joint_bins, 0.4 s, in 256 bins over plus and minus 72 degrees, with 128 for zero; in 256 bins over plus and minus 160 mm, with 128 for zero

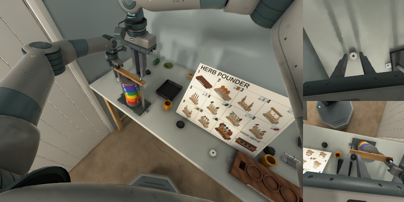R joints 110 1 -98 88 -69 84 -68, 541 120 280, 0 0 -100, 46 89 0, 21. L joints 84 31 -102 54 -85 74 -16, 768 344 25, 0 0 -100, -62 -79 0, 43. Torso joints 707. Base. Head 8 52. Camera 132 13 624, 61 9 -79, 14 -99 0

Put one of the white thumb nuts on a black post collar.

127 128 127 128 127 127 129 32 127 128 128 127 128 127 127 86 128 128 128 128 128 128
